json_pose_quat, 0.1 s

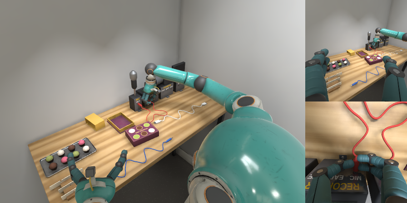R 644 -277 42, 9 0 -100, 8 100 0, 5, tips 0 -12 128, 12 10 130, -12 11 131. L 355 302 257, 77 -63 -7, -64 -77 -8, 126, tips 0 75 145, 12 -74 147, -12 -74 147. Base. Camera 1 481 669, 54 -66 -53, -78 -62 -2
{"right": {"position": [0.644, -0.277, 0.042], "rotation": [0.045, 0.040, 0.998, 0.000], "gripper": 0.005, "thumb": [0.000, -0.012, 0.128], "index": [0.012, 0.010, 0.130], "middle": [-0.012, 0.011, 0.131]}, "left": {"position": [0.355, 0.302, 0.257], "rotation": [0.204, 0.677, -0.275, 0.651], "gripper": 0.126, "thumb": [0.000, 0.075, 0.145], "index": [0.012, -0.074, 0.147], "middle": [-0.012, -0.074, 0.147]}, "base": [0.000, 0.000, 0.000]}

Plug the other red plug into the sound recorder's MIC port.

{"right": {"position": [0.657, -0.281, 0.040], "rotation": [0.045, 0.041, 0.998, 0.000], "gripper": 0.000, "thumb": [0.000, 0.007, 0.116], "index": [0.012, -0.007, 0.120], "middle": [-0.012, -0.007, 0.121]}, "left": {"position": [0.358, 0.301, 0.257], "rotation": [0.205, 0.678, -0.275, 0.651]}}
